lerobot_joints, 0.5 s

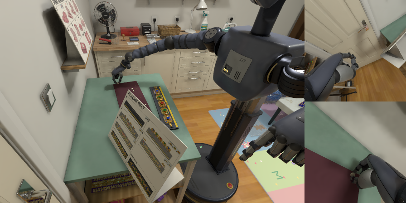R joints 45 67 -60 58 85 -34 -5, 568 -610 61, 0 -1 -100, 99 -17 0, 0, tips 15 39 124, 15 62 125, 6 44 69, -10 40 60, -21 39 55. L joints 69 95 -37 127 91 -83 34, 398 384 413, 0 0 -100, -100 0 0, 0, tips 33 -78 94, 28 -110 121, 5 -40 64, -10 -38 59, -22 -37 55. Torso joints 774. Base. Camera 729 474 718, -31 -72 -62, -93 37 3
{"right_j1.pos": 44.8, "right_j2.pos": 66.9, "right_j3.pos": -59.5, "right_j4.pos": 57.5, "right_j5.pos": 85.1, "right_j6.pos": -33.9, "right_j7.pos": -4.6, "right_grip.pos": 0, "right_thumb_x.pos": 14.9, "right_thumb_y.pos": 39.1, "right_thumb_z.pos": 123.8, "right_index_x.pos": 15.4, "right_index_y.pos": 62.2, "right_index_z.pos": 125.2, "right_middle_x.pos": 6.3, "right_middle_y.pos": 44.1, "right_middle_z.pos": 69.2, "right_ring_x.pos": -9.6, "right_ring_y.pos": 39.8, "right_ring_z.pos": 60.4, "right_little_x.pos": -21.2, "right_little_y.pos": 38.8, "right_little_z.pos": 54.5, "left_j1.pos": 68.8, "left_j2.pos": 95.3, "left_j3.pos": -36.7, "left_j4.pos": 127.1, "left_j5.pos": 90.5, "left_j6.pos": -83.4, "left_j7.pos": 33.9, "left_grip.pos": 0, "left_thumb_x.pos": 32.7, "left_thumb_y.pos": -78.3, "left_thumb_z.pos": 94.5, "left_index_x.pos": 28.4, "left_index_y.pos": -109.7, "left_index_z.pos": 121.5, "left_middle_x.pos": 5.4, "left_middle_y.pos": -40.0, "left_middle_z.pos": 64.3, "left_ring_x.pos": -9.8, "left_ring_y.pos": -37.9, "left_ring_z.pos": 58.5, "left_little_x.pos": -22.2, "left_little_y.pos": -37.2, "left_little_z.pos": 54.6, "t1.pos": 774.1, "forward.pos": 0.0, "left.pos": 0.0, "turn_left.pos": 0.0}

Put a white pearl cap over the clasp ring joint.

{"right_j1.pos": 30.9, "right_j2.pos": 87.7, "right_j3.pos": -63.9, "right_j4.pos": 92.4, "right_j5.pos": 61.5, "right_j6.pos": -23.1, "right_j7.pos": 35.0, "right_grip.pos": 0, "right_thumb_x.pos": 16.0, "right_thumb_y.pos": 48.6, "right_thumb_z.pos": 120.4, "right_index_x.pos": 16.6, "right_index_y.pos": 52.0, "right_index_z.pos": 121.9, "right_middle_x.pos": 6.3, "right_middle_y.pos": 44.2, "right_middle_z.pos": 63.5, "right_ring_x.pos": -9.5, "right_ring_y.pos": 41.0, "right_ring_z.pos": 57.3, "right_little_x.pos": -21.1, "right_little_y.pos": 39.9, "right_little_z.pos": 52.8, "left_j1.pos": 68.8, "left_j2.pos": 95.4, "left_j3.pos": -36.7, "left_j4.pos": 127.1, "left_j5.pos": 90.5, "left_j6.pos": -83.3, "left_j7.pos": 33.9, "left_grip.pos": 0, "left_thumb_x.pos": 33.1, "left_thumb_y.pos": -77.8, "left_thumb_z.pos": 94.5, "left_index_x.pos": 28.3, "left_index_y.pos": -108.9, "left_index_z.pos": 121.6, "left_middle_x.pos": 5.7, "left_middle_y.pos": -40.0, "left_middle_z.pos": 64.6, "left_ring_x.pos": -9.9, "left_ring_y.pos": -38.0, "left_ring_z.pos": 58.5, "left_little_x.pos": -21.7, "left_little_y.pos": -37.3, "left_little_z.pos": 55.4, "t1.pos": 774.1, "forward.pos": 0.0, "left.pos": -0.1, "turn_left.pos": 0.0}
